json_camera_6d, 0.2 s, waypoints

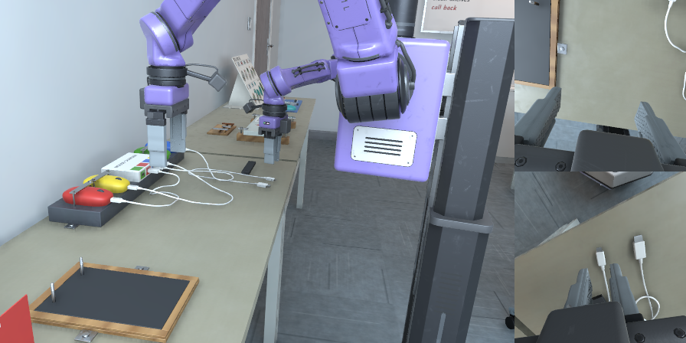R 41 -39 1271, -4 95 30, -43 26 -87, 25. L -161 -35 818, -4 95 30, 16 -29 94, 92. Base. Camera 413, 4 -95 -30
{"right": {"position": [0.041, -0.039, 1.271], "rotation": [0.903, 0.166, -0.396, -0.428, 0.258, -0.866], "gripper": 0.025}, "left": {"position": [-0.161, -0.035, 0.818], "rotation": [-0.985, -0.091, 0.144, 0.165, -0.292, 0.942], "gripper": 0.092}, "base": [0.000, 0.000, 0.000]}

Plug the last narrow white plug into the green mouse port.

{"right": {"position": [0.033, -0.010, 1.282], "rotation": [0.903, 0.168, -0.396, -0.428, 0.258, -0.866], "gripper": 0.025}, "left": {"position": [-0.161, -0.035, 0.818], "rotation": [-0.985, -0.090, 0.145, 0.165, -0.292, 0.942], "gripper": 0.092}, "base": [0.000, 0.000, 0.000]}
